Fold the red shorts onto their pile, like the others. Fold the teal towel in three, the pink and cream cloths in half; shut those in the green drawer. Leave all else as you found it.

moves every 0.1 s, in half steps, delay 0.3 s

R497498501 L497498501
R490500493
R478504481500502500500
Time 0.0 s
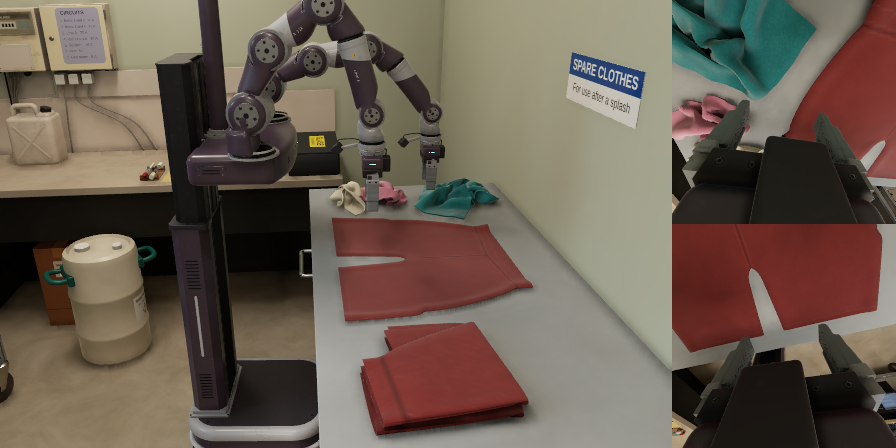C523 R523635612501600500500500400094e494514613 L573655707501600500499500400094e523549709

R463508465501504503500 L498498499
R450512452501506503500
R442514444500508504500
R440516443500508504500
R439516442500508504500
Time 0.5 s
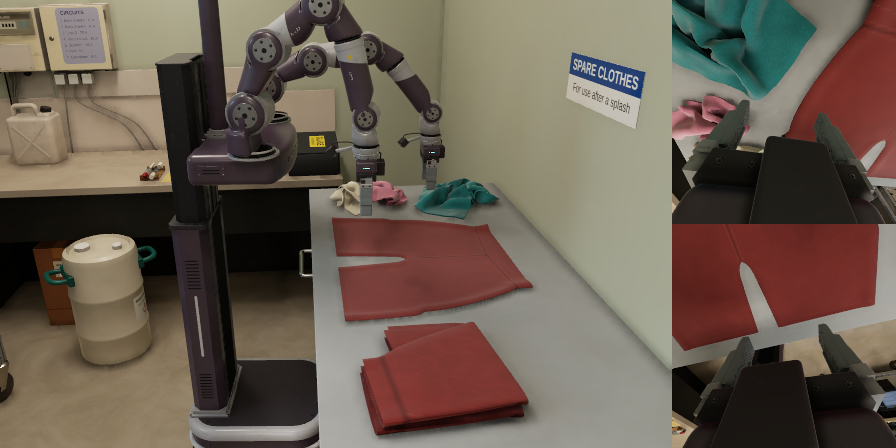C523 R516637605499600501497501400094e493514608 L573655707501600500499500400094e523549709

R439514442498508504500
R441514441498506504500
R440514443500506504500
R440514443500508504500
R440514443497508505500
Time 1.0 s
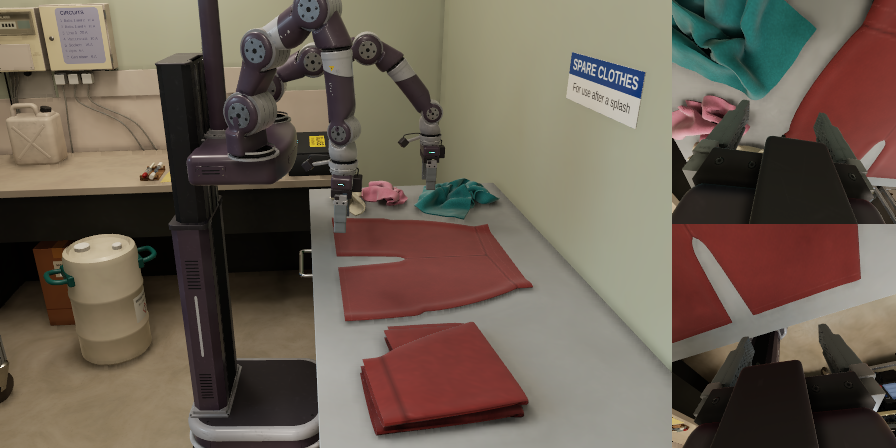C523 R500642589496600502490501400094e490516594 L573655707501600500499500400094e523549709

R443514442497506505500
R443512442499506506500
R441510441500508504500
R442512440498508504500
R442514440497508505500
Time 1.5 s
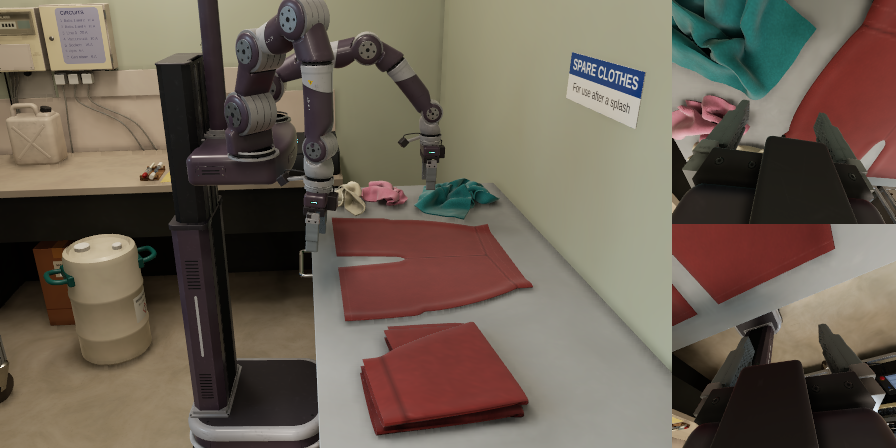C523 R484646574492600503484502401094e481520579 L573655707501600500499500400094e523549709

R443512442497506505500
R441512441499506506500
R442512440499508506500
R450510448
R461506460498504504500
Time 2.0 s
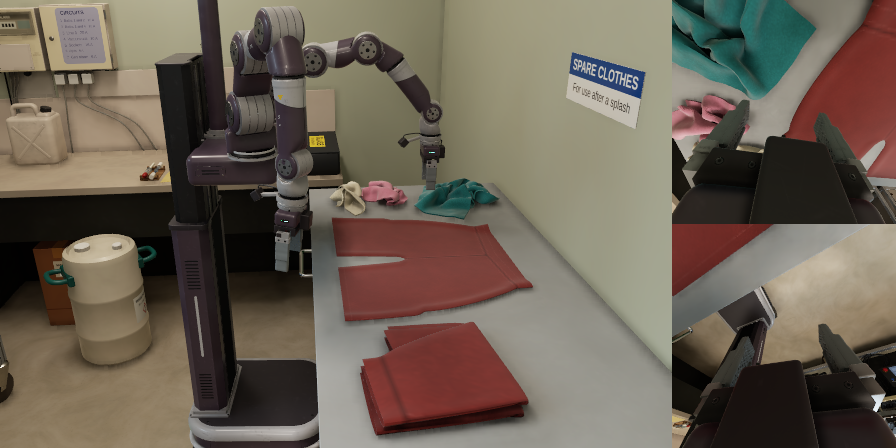C523 R469651558489599504477501403094e469525567 L573655707501600500499500400094e523549709

R476502476
R489500490
hold
hold
hold
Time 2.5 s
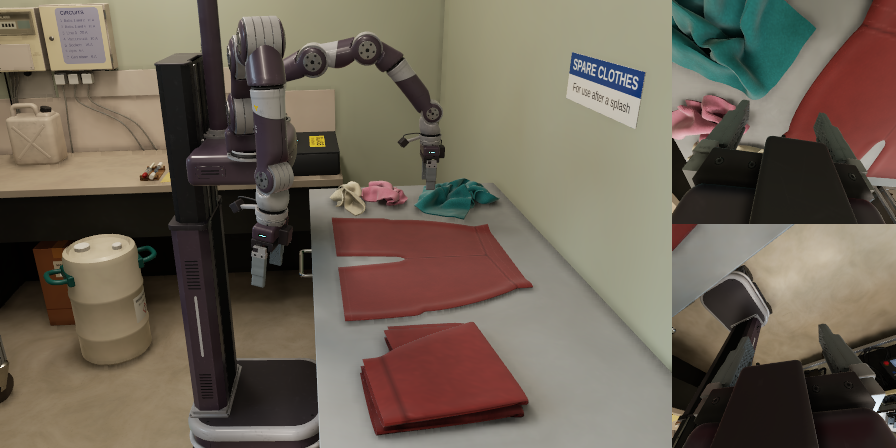C523 R460653549487599505474501404094e463528561 L573655707501600500499500400094e523549709

hold
hold
R496496503
hold
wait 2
B500498502
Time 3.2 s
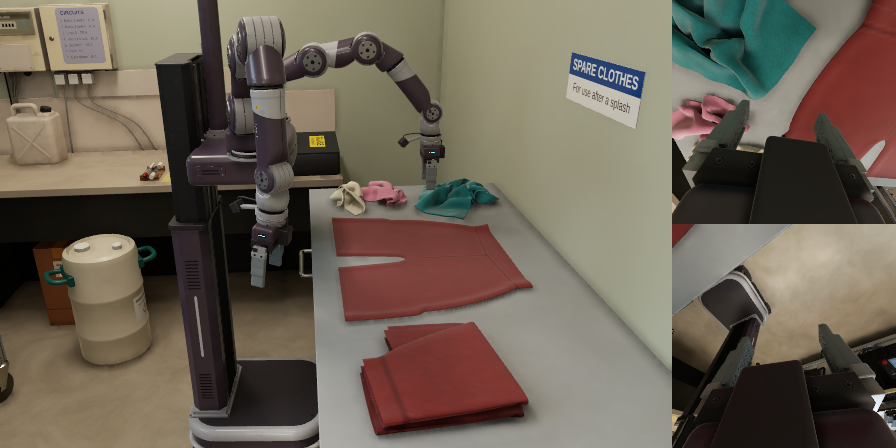C523 R460653549487599504474500404094e463528561 L573655707501600500499500400094e523549709

B499492506
B497485512
B496477518
B495469524
B494462530
B493456535
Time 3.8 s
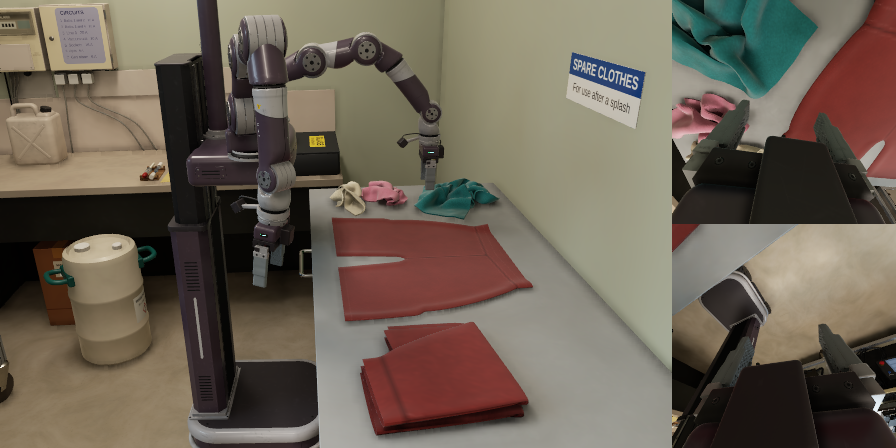C523 R463653546487599503476500403094e465528556 L571655707501600500502500400094e520549706

B493450539
B492444544
B492440547
B491436550
B491433552
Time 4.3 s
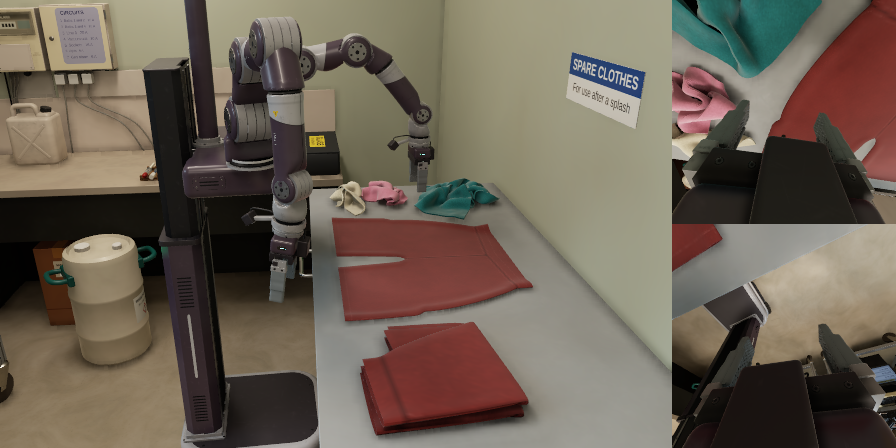C523 R476653525486599502490500400094e477528537 L560655699501600500516500401094e511549692

B491431554
B491430555
B491430555
B491431554
B491432553
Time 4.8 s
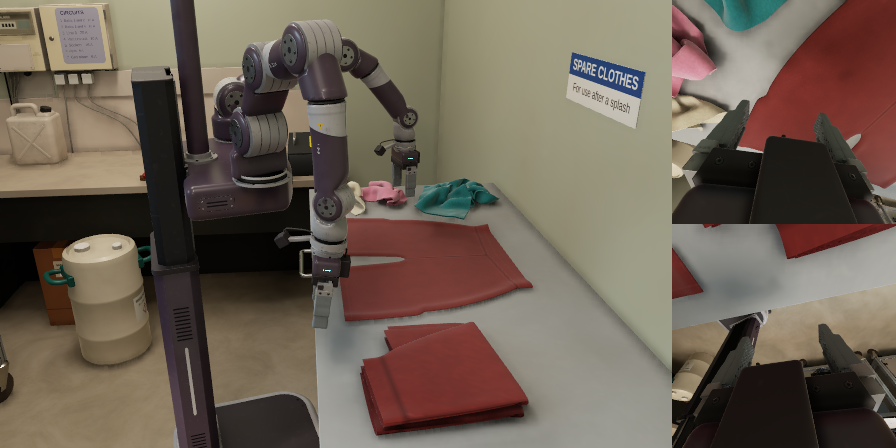C523 R497653502486599499508500400094e498528512 L549655689501600500533500406094e500549671

B491435551
B491438548
B492443545
B493448542
B493453537
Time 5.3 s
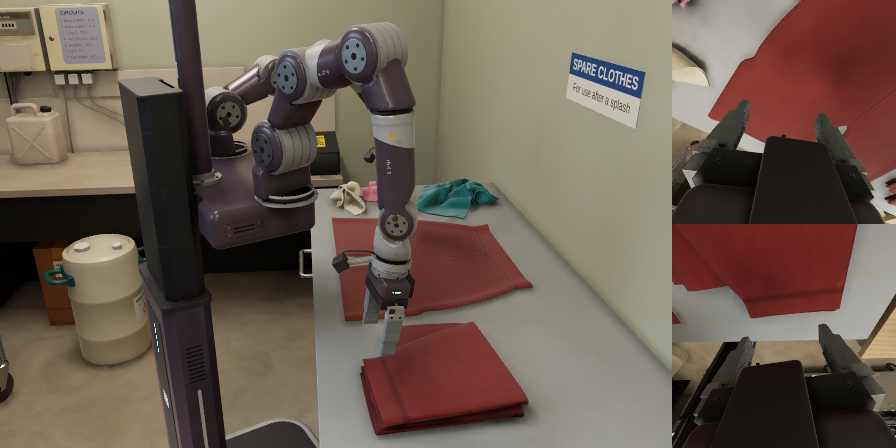C523 R524653481486599497528501404094e523528491 L539655674501600500551500414094e494549648

B494459532
B495466527
B496473521
B497481515
B498489509
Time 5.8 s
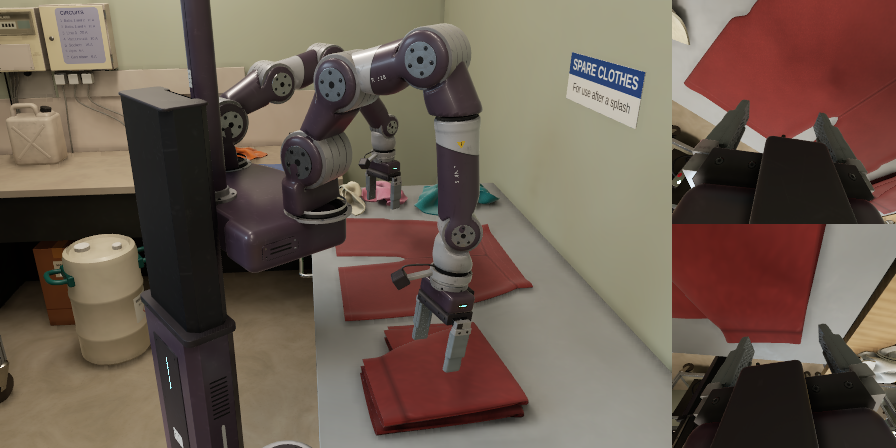C523 R546653470487599495541501409094e542528481 L533655663501600501563500422094e493549632

hold
hold
hold
hold
hold
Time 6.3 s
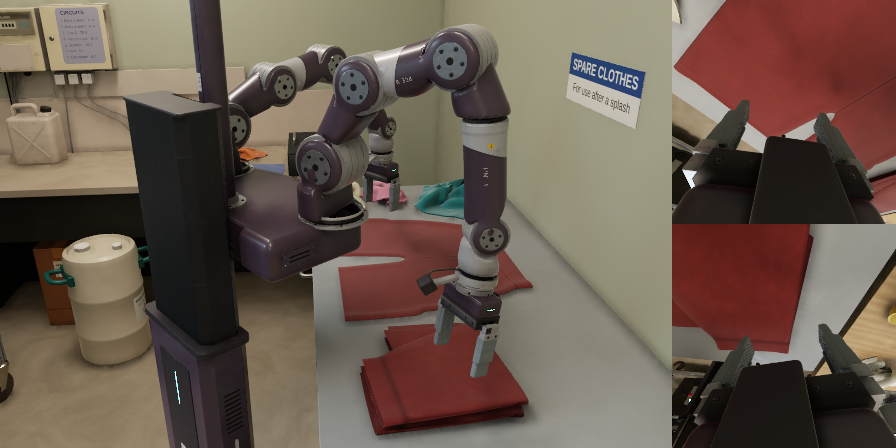C523 R552653468487599494545500410094e546528479 L532655661501600500566500425094e493549629

R508500515501502498460 L498498486500502500460
R521498536502502496460 L496498471500506500460
R534498556500504496460 L496500456500508500463
R544500571501506494485 L496502443500510500500
R548502578503506493500 L495502436500512500500
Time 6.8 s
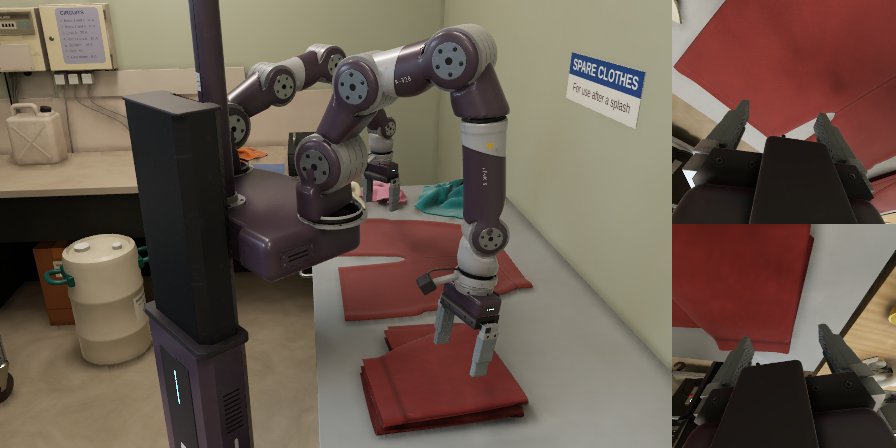C523 R554653470488599495544500410077e548528481 L532655659501600501565500424067e493548627

R546502577503506493500 L493502435500512500500
R546502577504506491500 L492502432498512499500
R545504579504506491500 L492504432497512501500
R543506578504506491500 L489506433497510501500
R543506578503506493500 L489506433500510500500
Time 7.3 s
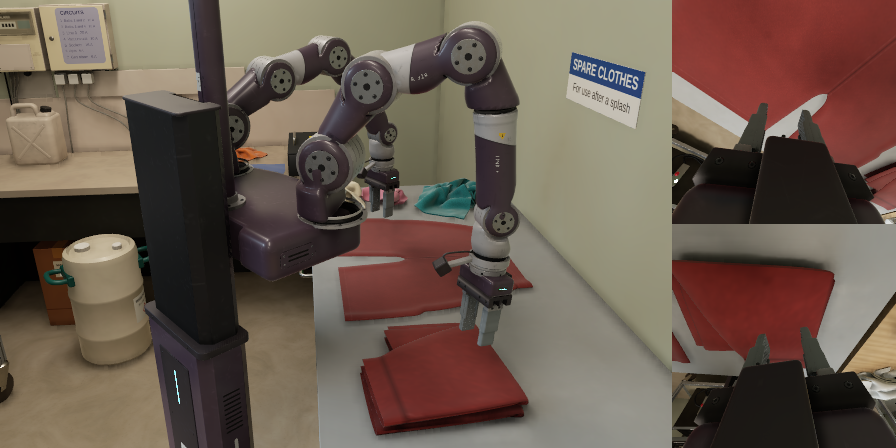C523 R568653491494600496538499408046e555528496 L531656641501600501556500417045e496542619

R544506576503506493500 L490506431500512500500
R544506576504506491500 L489508429497512501500
R544506576504506491500 L487508428497512501500
R542506575503506493500 L488510430500512500500
R542506575503506493500 L488510430500512500500
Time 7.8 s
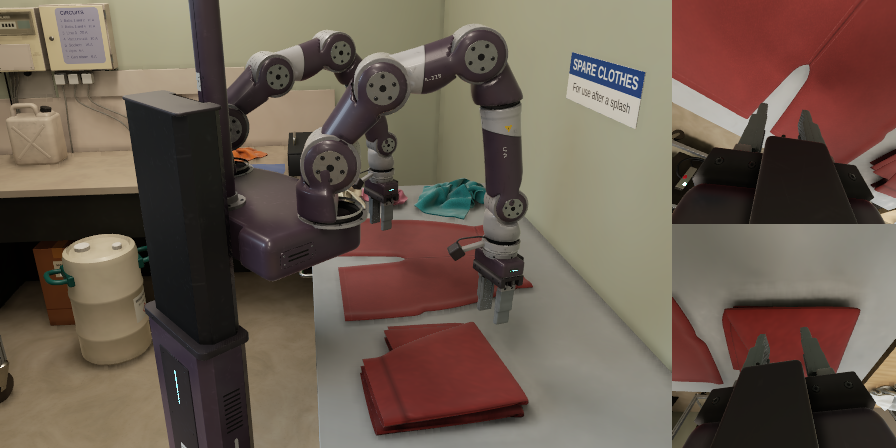C523 R579655510499600498533499406046e559531511 L529658624500600501548501412045e499539609

R541508577504506491500 L487510428498510499500
R542508575504506491500 L486510427498510499500
R540508574504506491500 L486512427498512499500
R538510573503506493500 L486512427498512499500
R538510573503506493500 L486512427499512502500
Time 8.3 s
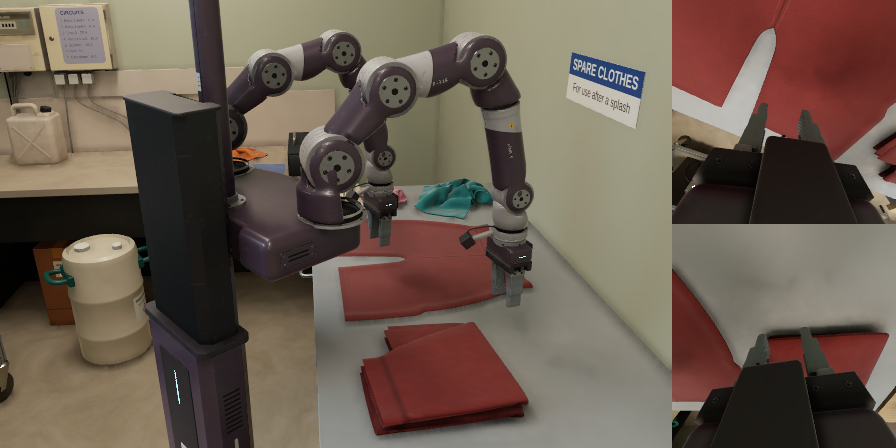C523 R590658530505600500528499404046e561536525 L527661605500600501538501408045e502539596

R540510574504506491500 L487512425499512502500
R538512573504506491500 L487514425498510499500
R538514573503506493500 L485514424498510499500
R537516572503506495500 L483516423500510500500
R536522570502506496500 L481518423500510500500
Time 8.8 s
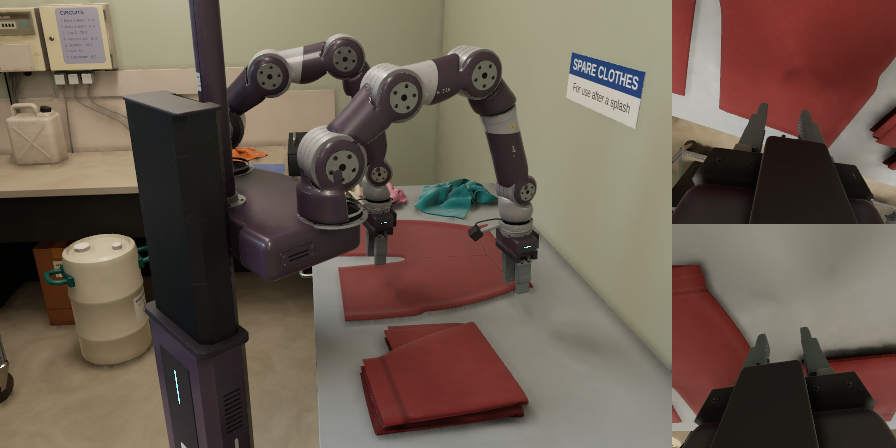C523 R601661550512599502522499402046e563544536 L524665584500600501528501404045e504541582

R536526570502506496500 L477522421498510499500
R533532571503504495500 L476524420498510499500
R530534567501504494500 L475524422498510499500
R525528554500504496500 L480520435498508499500
R519518540502504496500 L485516453500506500500
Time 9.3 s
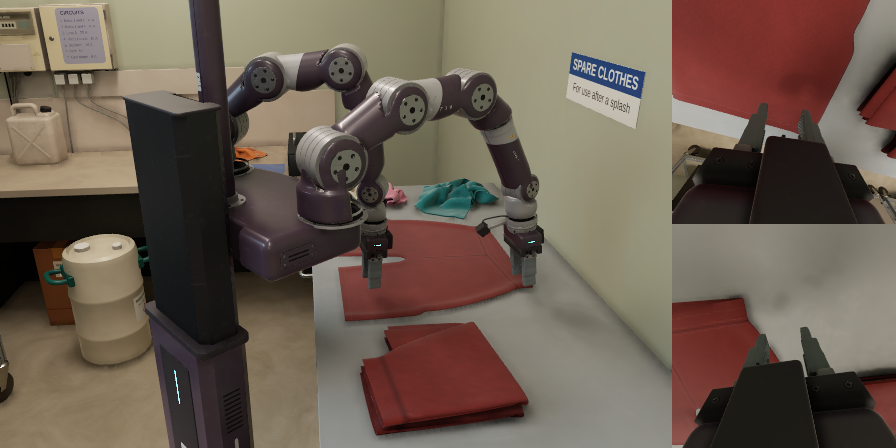C523 R611668569515599502516500401046e564558547 L519670563500600501519501402045e504545564

R509508522 L492508474
hold
hold
hold
hold
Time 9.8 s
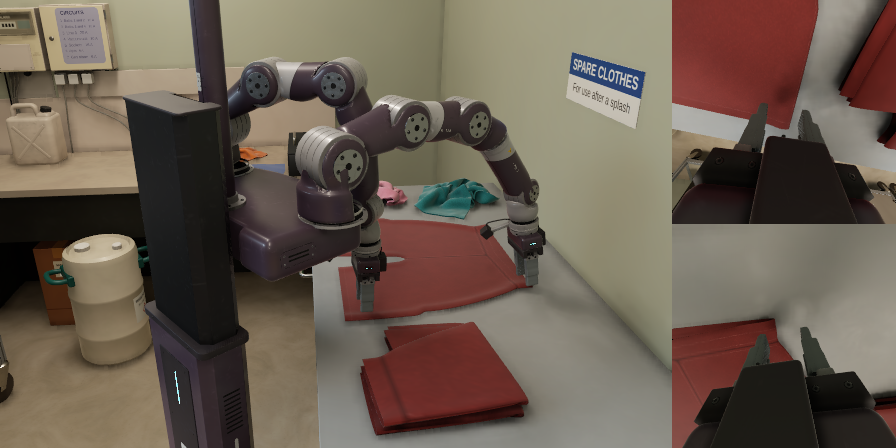C523 R616674579517599502513500401046e564568551 L515674550500600501513501401045e502549555

R498498499
L496498500
hold
L496498500
hold
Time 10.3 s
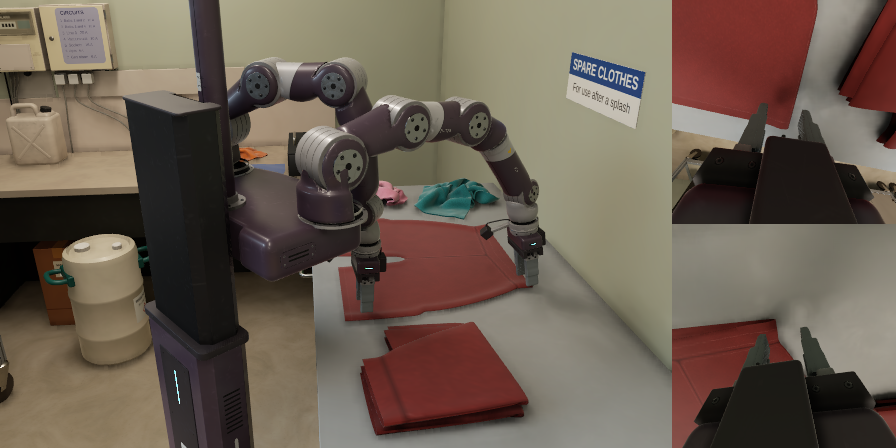C523 R616674579517598503514500401046e564568551 L515674550500600500513500401045e502549555

L497498501
hold
R497498505 L498500499
R499498513499502502500 L496502498
R497502521498504504500 L497506496
R497506525499504506500 L497512496
R498510523500506504500 L497516496
R497512516500506504500 L497516496
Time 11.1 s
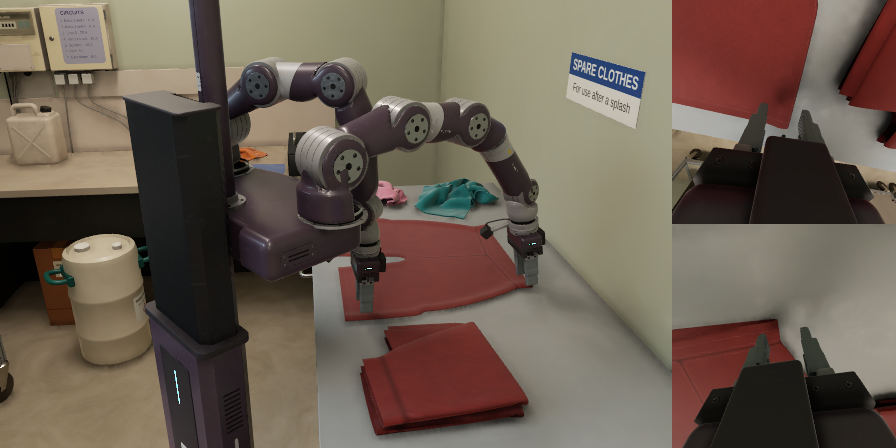C523 R616674581516599502513500401046e564571552 L515675550500600500513500401045e502549555

R496516509 L496516498
R496522503 L498516499
R497522501 L497514501
R498520499 L497512501
R498512499 L498508499
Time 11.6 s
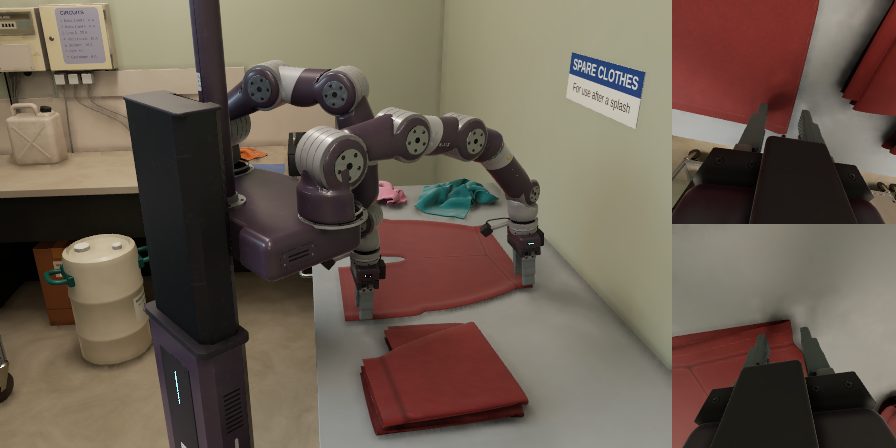C523 R616678586512599501509500400046e563579554 L515679549500600500513500401045e503554554

R498504499
hold
hold
R498504499 L499502502
R498508499 L499506502
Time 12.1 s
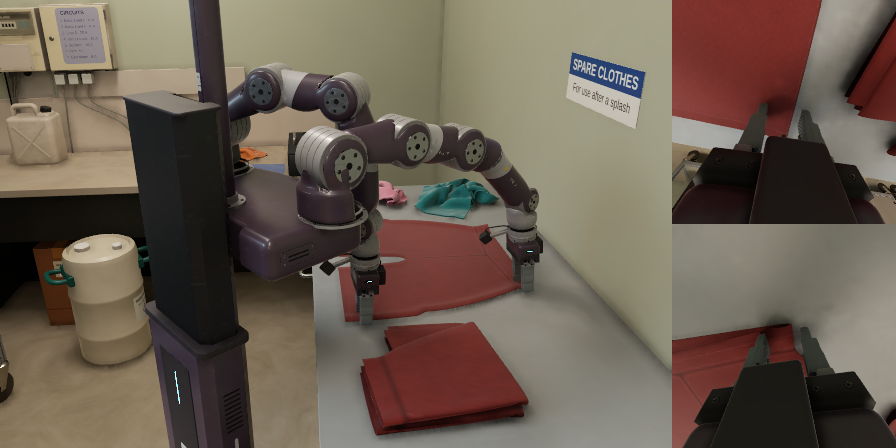C523 R616682586512599501509500400046e563583553 L515682549500600500513500401045e504556553

hold
L497502501
hold
hold
R497508501498500499496 L496502503498500499496
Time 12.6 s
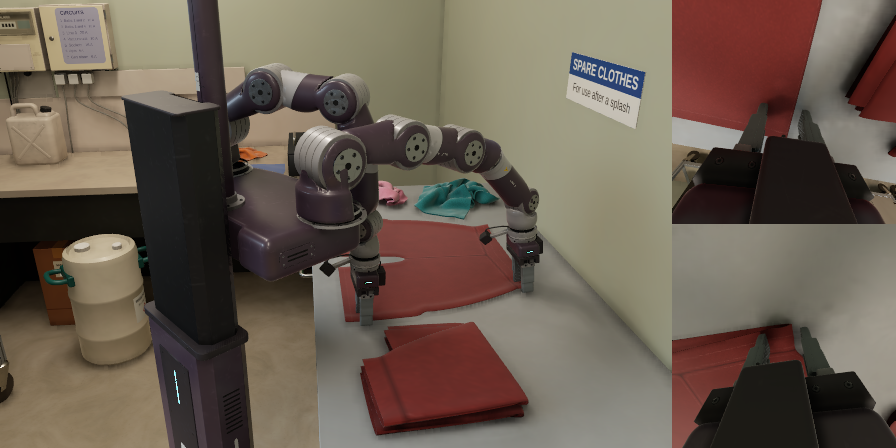C523 R616682586512599502509501400046e563584553 L515682549500600501514501401045e504557554

R496508505 L497502505
R496506505497500501496 L497502507500500500496
R496508505 L496502509
R496508505498500499496 L496502509500500500496
R496508505 L496502509
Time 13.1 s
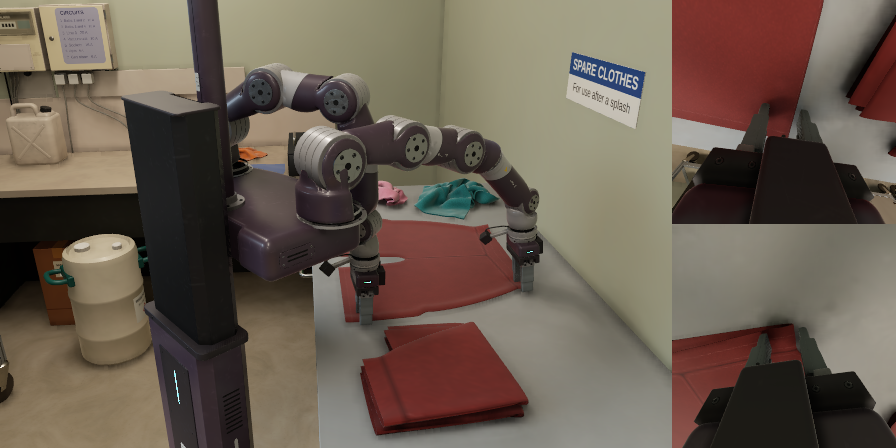C523 R616682587512599502509501400038e563584554 L515682550500600500514500401038e504556554

R496508505498500499496 L494502508500500500496
R496508505 L494502508
R496508505498500499496 L495502506500500500496
R496508505 L497502507
R495508502498500499496 L495502506500500500496
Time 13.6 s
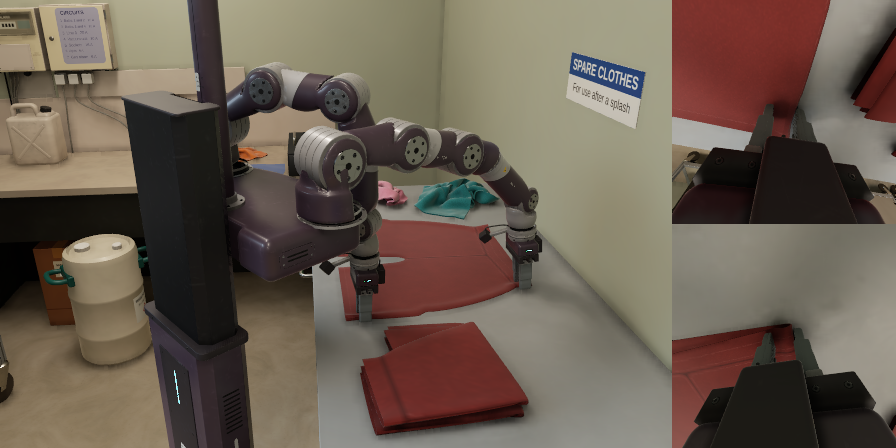C523 R616682588512599502509501400029e562586554 L515682552500600500513500401030e504556556

L496502505
R496508498497500501496 L496502503500500500496
hold
R495508496498500499496 L496502500499500502496
hold
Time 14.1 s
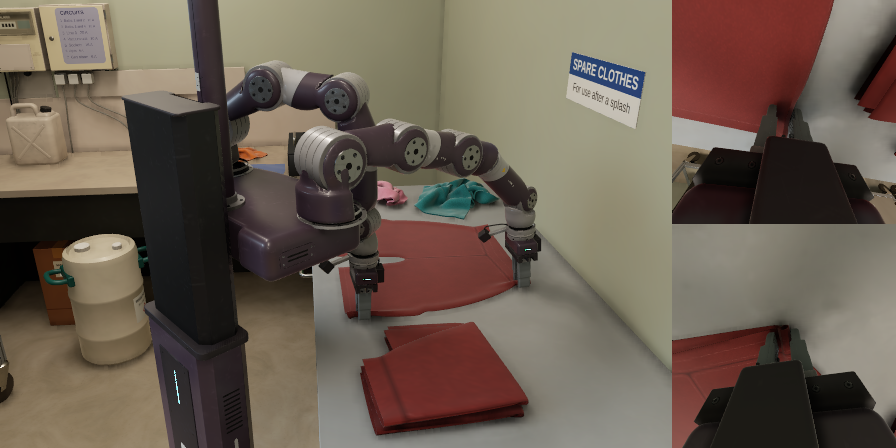C523 R616682589512599502509501400018e562587555 L515682553501600500513500401018e504556556

R495508496498500499496 L496502500500500500496
hold
R495508496498500499497 L496502500500500500497
hold
R495508496497500501497 L496504500500500500497
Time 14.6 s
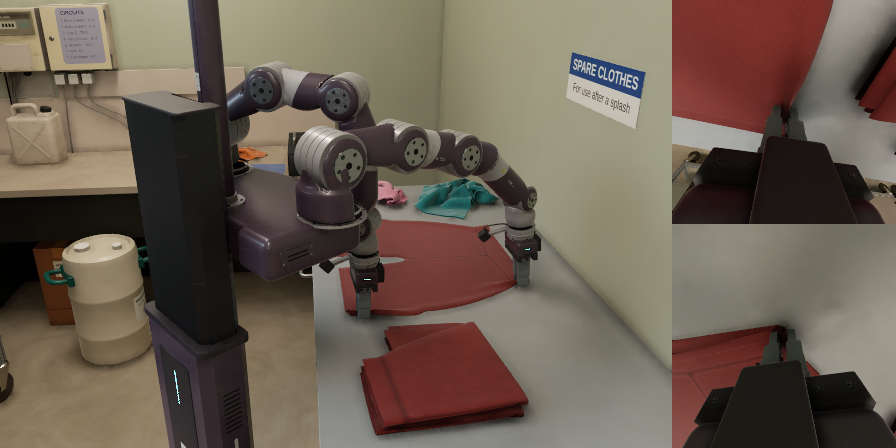C523 R616682589512599502509501400012e562586555 L515682553500600500514500401011e504556556

R495506496497500501495 L496500503
R496502498e502506501 L495490506501500503500e512490503
R496494500499500497500 L494476513500500504500
R496482503500498496500 L497458521498500504500e495462524
R497470505500498496500 L496446527497500505500
